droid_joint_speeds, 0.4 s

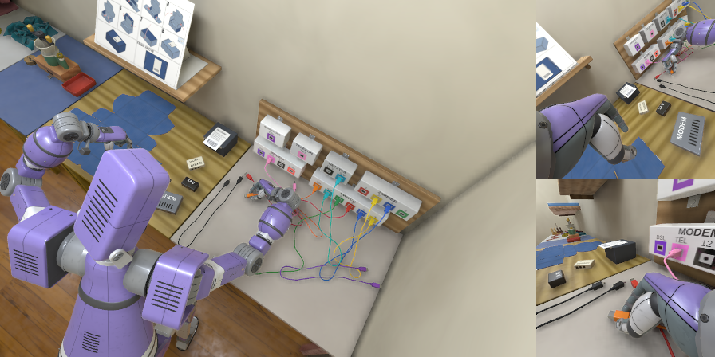R joints 63 26 5 63 69 -89 -23, 567 -260 15, -25 56 -79, 91 41 0, 3, tips 16 34 124, 16 60 125, 7 44 64, -10 42 57. L joints 84 59 -22 122 82 -94 15, 459 219 263, 0 -1 -100, -82 57 0, 15, tips 15 -25 124, 15 -68 125, 6 -43 75, -10 -40 67. Torso joints 387. Base. Camera -61 -382 1251, 51 5 -86, 27 -96 10

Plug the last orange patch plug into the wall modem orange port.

[0.05, 0.04, 0.01, 0.20, 0.02, -0.13, 0.21, 1.00, -0.001, -0.013, 0.007, -0.004, 0.015, 0.005, 0.000, 0.003, -0.002, 0.000, 0.003, -0.002, 0.00, 0.00, 0.00, 0.00, 0.00, 0.00, 0.00, 0.84, 0.000, 0.000, 0.000, 0.000, 0.000, 0.000, 0.000, 0.000, 0.000, 0.000, 0.000, 0.000, 0.000, 0.000, 0.000, 0.000]
